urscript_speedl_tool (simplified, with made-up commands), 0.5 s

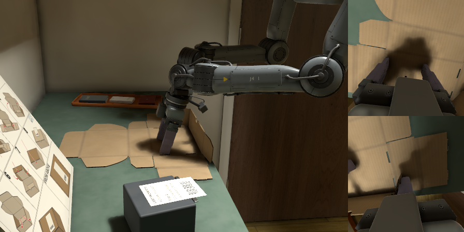R 22 412 1177, -19 98 -8, -14 5 99, 0. L -21 424 971, -27 96 -3, -13 0 99, 90. Base. Camera 1242, 1 33 94, 100 -2 0

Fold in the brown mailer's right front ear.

right: speedl(in_tool([0.012, -0.111, 0.017, 0.00, -0.20, 0.01]), a=5)
right: rq_move(254)
left: speedl(in_tool([0.000, 0.000, 0.000, 0.00, 0.00, 0.00]), a=5)
left: rq_move(10)
set_base([0.000, 0.000, 0.000])
